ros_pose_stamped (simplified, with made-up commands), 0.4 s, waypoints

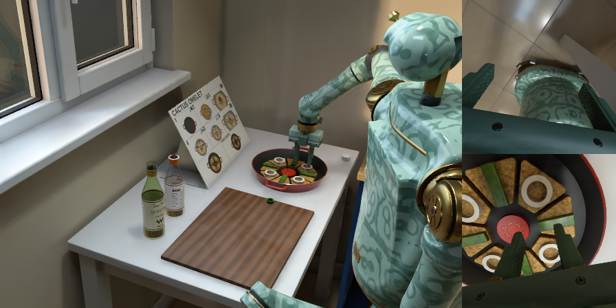R 207 -646 833, 0 -1 -100, -93 36 -1, 38. L 377 165 710, 0 0 -100, 0 -100 0, 110. Base. Camera 442 931 1662, 1 -89 -46, -100 -4 4
right_pose: {position: {x: 0.2066, y: -0.6455, z: 0.8333}, orientation: {x: 0.565, y: -0.825, z: 0.005, w: 0.002}}
right_gripper: {position: 0.0382}
left_pose: {position: {x: 0.3767, y: 0.1647, z: 0.7096}, orientation: {x: -1.000, y: 0.000, z: 0.000, w: 0.000}}
left_gripper: {position: 0.1100}
base: {forward: 0.0000, left: 0.0000, turn_left: 0.000}

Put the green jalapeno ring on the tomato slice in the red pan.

right_pose: {position: {x: 0.2862, y: -0.5142, z: 0.8406}, orientation: {x: 0.572, y: -0.820, z: 0.001, w: 0.000}}
left_pose: {position: {x: 0.3770, y: 0.1650, z: 0.7094}, orientation: {x: -1.000, y: 0.000, z: 0.000, w: 0.000}}
base: {forward: 0.0001, left: 0.0001, turn_left: 0.000}
